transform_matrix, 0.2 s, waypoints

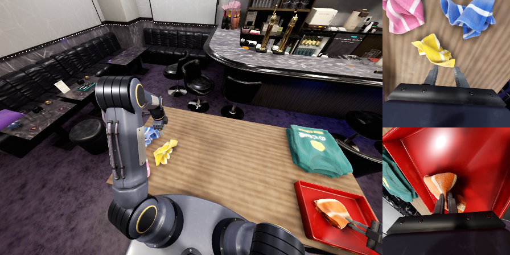R 278 -698 66, 55 26 -80, -84 16 -52, 8. L 491 318 193, 0 0 -100, 98 19 0, 40. Base. Camera 47 17 820, 63 16 -76, 25 -97 0
right matrix: 0.009 -0.837 0.548 0.278 -0.953 0.160 0.259 -0.698 -0.304 -0.524 -0.796 0.066; gripper: 0.008
left matrix: -0.188 0.982 -0.003 0.491 0.982 0.188 -0.003 0.318 -0.002 -0.004 -1.000 0.193; gripper: 0.040
base: 0.000 0.000 0.000

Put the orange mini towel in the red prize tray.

right matrix: 0.013 -0.830 0.557 0.276 -0.952 0.159 0.260 -0.702 -0.304 -0.534 -0.789 0.063; gripper: 0.006
left matrix: -0.188 0.982 -0.003 0.491 0.982 0.188 -0.005 0.319 -0.004 -0.004 -1.000 0.193
